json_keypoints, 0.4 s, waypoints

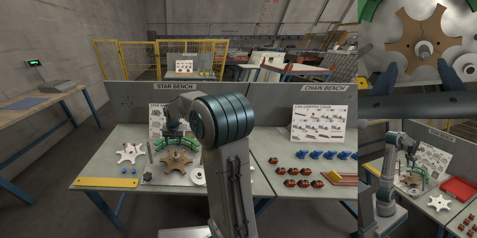R 511 142 182, 3 0 -100, -10 -99 0, 62. Base. Camera 12 144 688, 83 -6 -56, -7 -100 0
{"arm": {"points": [507.8, 142.5, 301.5, 515.6, 183.1, 181.7, 507.2, 101.8, 181.5]}, "base": [0.0, 0.0, 0.000]}

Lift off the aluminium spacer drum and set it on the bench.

{"arm": {"points": [507.8, 127.7, 198.8, 512.1, 168.8, 79.0, 503.8, 87.5, 78.7]}}
